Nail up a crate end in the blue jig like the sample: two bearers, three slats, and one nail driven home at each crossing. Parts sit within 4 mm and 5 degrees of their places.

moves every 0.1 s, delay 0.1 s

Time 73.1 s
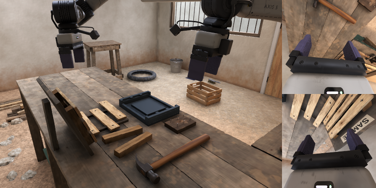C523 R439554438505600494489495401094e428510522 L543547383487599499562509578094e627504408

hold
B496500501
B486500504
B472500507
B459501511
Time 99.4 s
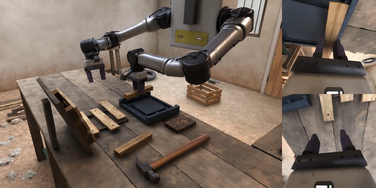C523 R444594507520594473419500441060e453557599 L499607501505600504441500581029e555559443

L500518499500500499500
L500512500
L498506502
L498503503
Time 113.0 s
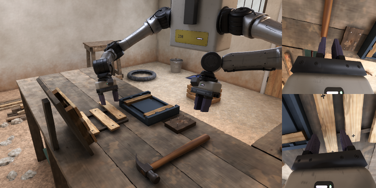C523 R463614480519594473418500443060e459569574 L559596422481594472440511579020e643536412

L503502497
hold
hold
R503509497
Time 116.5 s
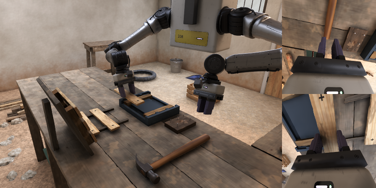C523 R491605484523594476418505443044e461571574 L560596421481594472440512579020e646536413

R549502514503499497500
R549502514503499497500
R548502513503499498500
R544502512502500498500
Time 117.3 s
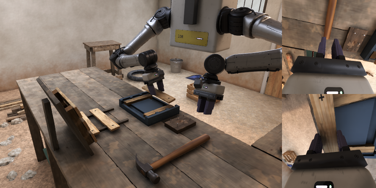C523 R524606493528594483419513442044e468580569 L560596421481594472440512579020e646536413

hold
hold
R499509501500501500500
R499517501
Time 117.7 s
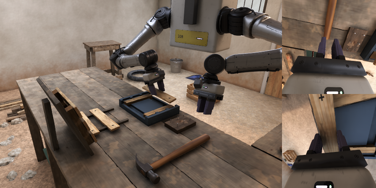C523 R524607493528594483419514442044e468580569 L560596421481594472440512579020e646536413

R499518501499501499500e506509509
R500513500
R501507499
R502502497
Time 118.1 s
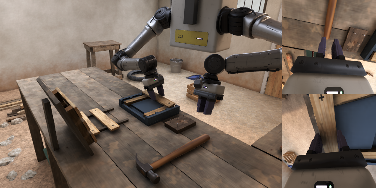C523 R524614494529594482419514443044e470583572 L560597421481594472440512579020e646536413

R501502497499500499500
R500503498497500498500
R499503498
R497501497499501500500
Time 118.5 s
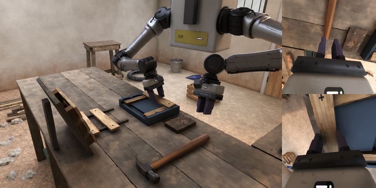C523 R524614493530593480419514443044e471584573 L560597421481594472440512579020e646536413

R497502497497500503500
R498504498495501506500
R499504499494501507500
R499504500495501507500
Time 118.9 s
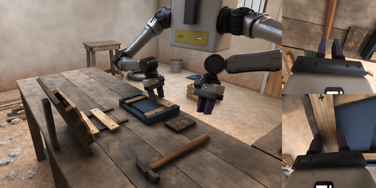C523 R523615493523594475419504442044e471584574 L560597421481594472440512579020e646536413

R499504500497501504500
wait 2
R499502500500501500510
R500502500500501500507
hold
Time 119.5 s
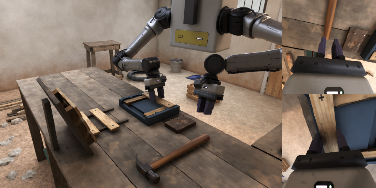C523 R523615493519594472419499442044e471584574 L560597421481594472440512579020e646536413

hold
hold
hold
hold
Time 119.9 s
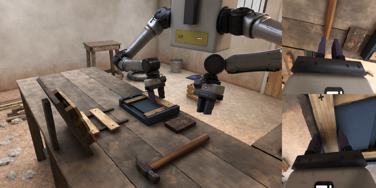C523 R523616493520594472418500442051e471585574 L560597421481594472440512579020e646536413

R499489500
R496478498500500500509
R485474492
R474477486
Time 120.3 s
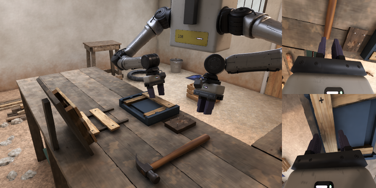C523 R520608492519594472418500442055e469581572 L560597421481594472440512579020e646536413

R463487481
R458498478500499500500
R456503477
R456502477
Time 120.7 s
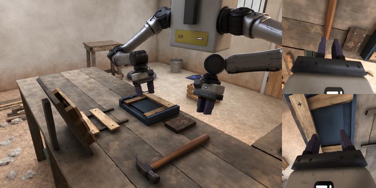C523 R506606484520594472419500442060e465576571 L560597421481594472440512579020e646536413

R456502477
R456502477500499500500
R457503477
R457502477
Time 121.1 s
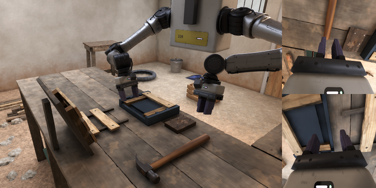C523 R486606474520594473419500441060e462571567 L560597421481594472440512579020e646536413

R456502477
R456503477
R459507478
R464511481500499501500
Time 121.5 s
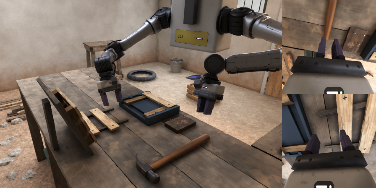C523 R467608464521594473420500441060e462566559 L560597421481594472440512579020e646536413

R473513486
R483514491
R492509496
hold
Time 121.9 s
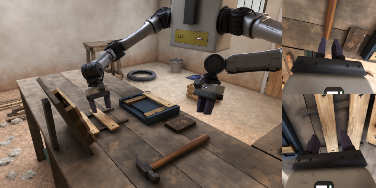C523 R456613459521594473420500440060e464564551 L560597421481594472440512579020e646536413

R500500500
hold
R501501500
R502507498
R503513496
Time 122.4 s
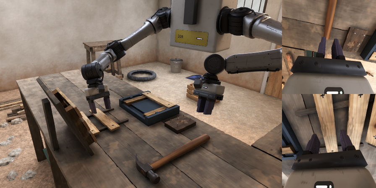C523 R456614458520594473420500440060e464564551 L560597421481594472440512579020e646536413

R504515494499500499500
R504515494
R503514496500500500500
R503512497
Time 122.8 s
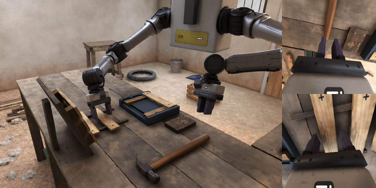C523 R458620456521594472420500440060e467567548 L560597421481594472440512579020e646536413

R502507498
hold
hold
R500500500500500500460
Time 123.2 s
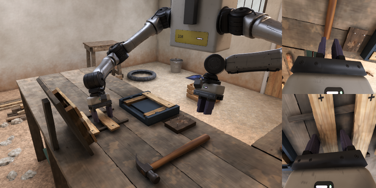C523 R458623455521594473420500440060e468568547 L560597421481594472440512579020e646536413

R500500500500500500460
R500500500500500500460
hold
R500499500500500500460
R500500500500500500460
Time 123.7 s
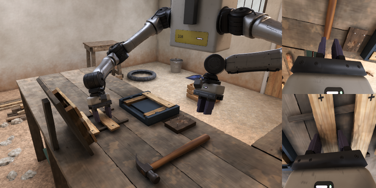C523 R458623455521594473420500440044e468568547 L560597421481594472440512579020e646536413

R500500500500500500490
R500500500500500500490
R500500500500500500490
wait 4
R500489500
R500477500
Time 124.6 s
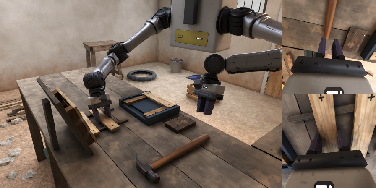C523 R458623456521594473420500440044e468567547 L560597421481594472440512579020e646536413

R502465502
R509461505
R523472513501500499500e492500515
R536488520503500497500
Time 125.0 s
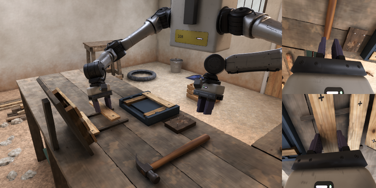C523 R461608457520594472420500440044e463564552 L560596421481594472440512579020e646536413

R544498524503501497500
R544501524503501498500
R544503524503500497500
R544503525503500497500
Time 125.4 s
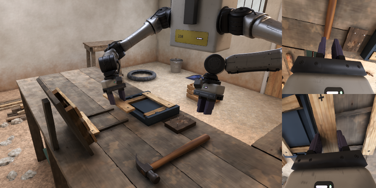C523 R480606467523594476419505441044e463569560 L560597421481594472440512579020e646536413

R545503525503500497500
R544503524503500497500
R542502523503500497500
R539502521503501498500
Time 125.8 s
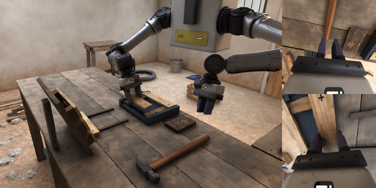C523 R499607478527594480420510441044e464574566 L560597421481594472440512579020e646536413

R531502517
R522501512501500499500
R511500506
hold
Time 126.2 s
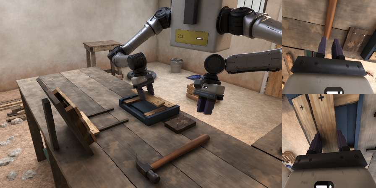C523 R511608484528594482419513442044e466576567 L560597421481594472440512579020e646536413

hold
hold
R500509500501500499500
R499517501
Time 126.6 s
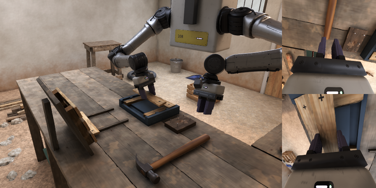C523 R511608484529594482419513442044e466577567 L560597421481594472440512579020e646536413

R500518501
R500513500500499500500
R501507499
R502502497
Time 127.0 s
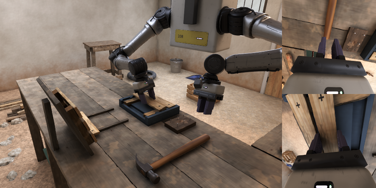C523 R511615484530594483420515442044e468579568 L560597421481594472440512579020e646536413

R501502498498500499500
R500504499497500498500
R498503498
R496501497
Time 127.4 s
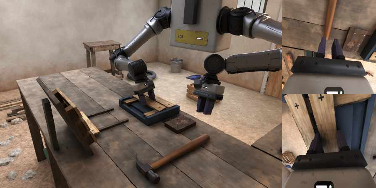C523 R511616484531593480420515441044e468580569 L560597421481594472440512579020e646536413

R497502498498501503500
R498504499495500506500
R499504500494500508500
R499504500495500507500
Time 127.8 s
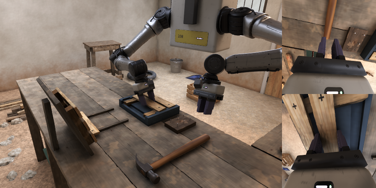C523 R511616483527593477419509441044e468580570 L560597421481594472440512579020e646536413

R499503500497500504500
hold
hold
R499502501500500499510
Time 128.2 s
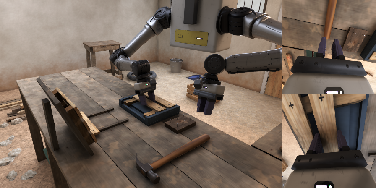C523 R511617483520594472419500441044e468580571 L560597421481594472440512579020e646536413

R500502501500500499507
hold
hold
R500499500500500500500
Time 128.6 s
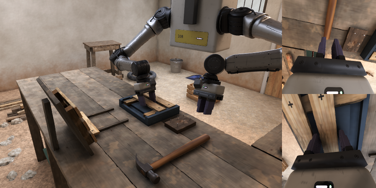C523 R511617484521594472419501441054e468580571 L560597421481594472440512579020e646536413

hold
hold
hold
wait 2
R499488500
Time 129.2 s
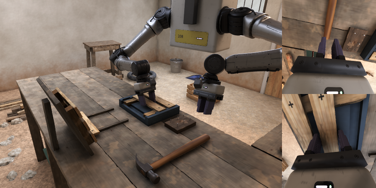C523 R511617484521594472419501441051e468580571 L560596421481594472440512579020e646536413

R495477499500500500509
R480474494
R466479489
R455488486500501500500
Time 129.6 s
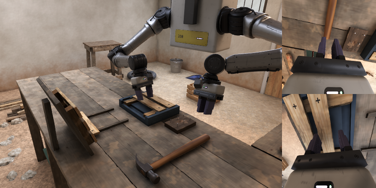C523 R503607481521594472419501441051e464574570 L560597421481594472440512579020e646536413

R450497485
R449502485500501500500
R449502485
R449501485e497492492
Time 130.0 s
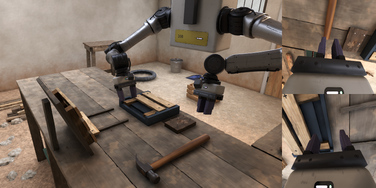C523 R483607476521594472418501442060e461570569 L560597421481594472440512579020e646536413

R449501484500501501500
R450502484
R449502485500501500500
R449501485500501500500
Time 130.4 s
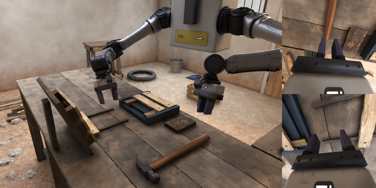C523 R461608469520594472418501443060e460566564 L560597421481594472440512579020e646536413

R449502484500501501500
R451505484500501501500
R455507486
R465509489
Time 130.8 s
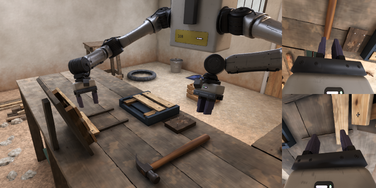C523 R439609463520594472417501444060e461560553 L560597421481594472440512579020e646536413

R476510493
R489507496
R497503499
R500501500
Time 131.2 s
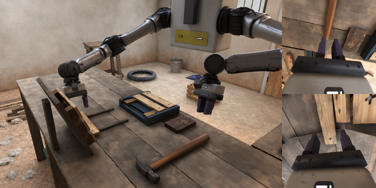C523 R430612460520594472417501444060e465555541 L560597421481594472440512579020e646536413

hold
R500501499
R502506498500501500500
R503512497499501501500
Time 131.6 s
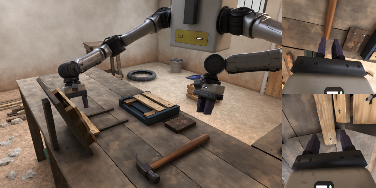C523 R430613460519594472417501444060e465555541 L560597421481594472440512579020e646536413

R504515496
R504515496
R503513495
R502512496
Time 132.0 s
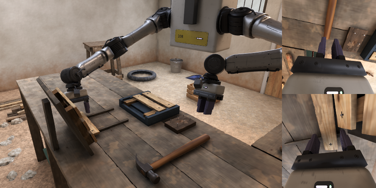C523 R432620458519594471417500445060e468557537 L560597421481594472440512579020e646536413

hold
R500502500
hold
R500500500500500500460
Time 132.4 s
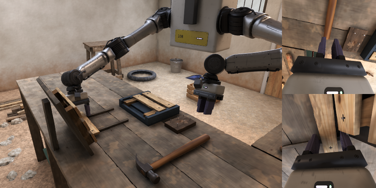C523 R432621458518594471417499445060e470557535 L560597421481594472440512579020e646536413

R501500500500500500460
R500500500500500500460
hold
hold
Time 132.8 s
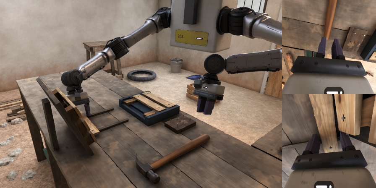C523 R432621458518594471417500445055e470557535 L560597421481594472440512579020e646536413

R500500500500500500460
R500500500500500500490
R500500500500500500490
R500500500500500500490
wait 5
R506495504 L493504507503500499496
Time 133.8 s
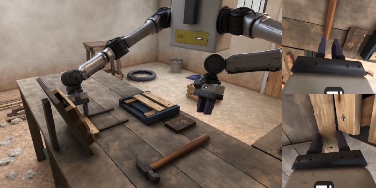C523 R432622458518594471417500445044e470557535 L560597421481594472440512579020e646536413

R511488508 L485508515505500497500
R508476509 L476511524508500495500
R506466506 L470513530510500493500e455511492
R516465507501500499500 L468514531511500493500
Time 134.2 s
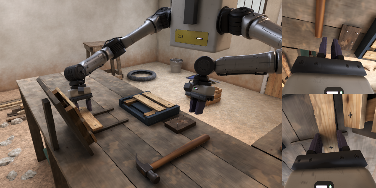C523 R436612461518594471417499445044e463558547 L551601430488598483441507580016e632540410

R529472513502500498500 L468515531511500493500
R541486520502499497500e492511531 L472517531510500493500
R547498524503499497500 L477518526508500494500
R550503524503499497500 L485520517506500496500
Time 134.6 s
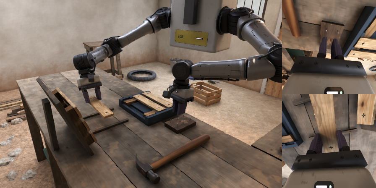C523 R449604467520594474417503445044e459560557 L539607442497600496441501581016e616546410

R550503522503499497500 L492522508
R550503523503499496500 L497522503501500500500
R549503523503499496500 L500519500
R548502523503498497500 L500512500500500500500
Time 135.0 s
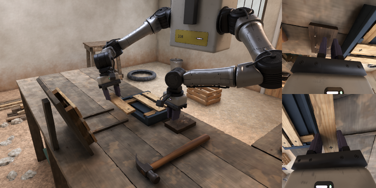C523 R474605478525594479418509444044e459567569 L536618445500600500441499581016e609553413

R545502521503499498500
R536502516502499498500
R526502511501499498500
R513501506
